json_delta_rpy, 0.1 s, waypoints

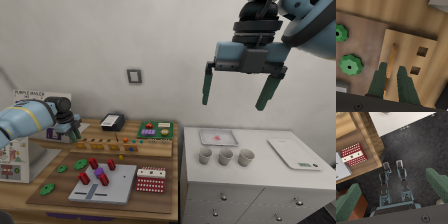R 426 -73 442, 0 0 -100, 0 -100 0, 110. L 510 596 98, 0 0 -100, 99 15 0, 19. Base. Camera 142 19 579, 82 18 -54, 21 -98 0

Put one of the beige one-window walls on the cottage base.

{"right": {"position": {"x": 0.2, "y": 0.0, "z": -0.2}}, "left": {"position": {"x": -0.5, "y": -0.6, "z": -29.5}, "rotation": {"roll": 0.1, "pitch": 0.0, "yaw": 0.0}}, "base": {"forward": -0.4, "left": 0.4, "turn_left": 0.0}}
